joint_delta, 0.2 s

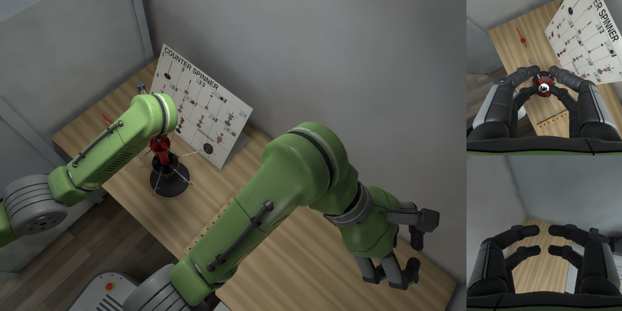R joints 15 40 80 21 84 129 -100, 564 -517 1485, 14 -81 -57, -98 -18 0, 11, tips 19 -14 130, 18 14 130, -18 14 131, -18 -14 131. L joints -26 29 55 37 88 147 -83, 634 68 1210, 28 41 -87, 82 -57 0, 13, tips 18 15 147, 18 -15 147, -18 -15 147, -18 15 147. Torso joints 846. Base. Camera 354 -302 1938, 40 17 -90, 54 -84 8

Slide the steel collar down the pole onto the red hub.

R499501499500500500500501t500500500i500500500m500500500r500500500 L496498488507507494513501t500500500i500500500m500507498r500492497 B500500500
